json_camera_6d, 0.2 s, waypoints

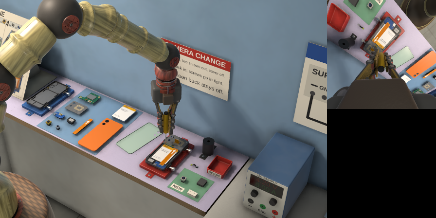R 7 58 1814, -1 78 63, -99 10 -13, 15. Camera 1280, 0 -78 -62
{"arm": {"position": [0.007, 0.058, 1.814], "rotation": [0.162, 0.618, -0.770, -0.987, 0.096, -0.130], "gripper": 0.015}}

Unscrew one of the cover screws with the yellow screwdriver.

{"arm": {"position": [0.007, 0.056, 1.812], "rotation": [0.162, 0.620, -0.768, -0.987, 0.097, -0.130], "gripper": 0.000}}
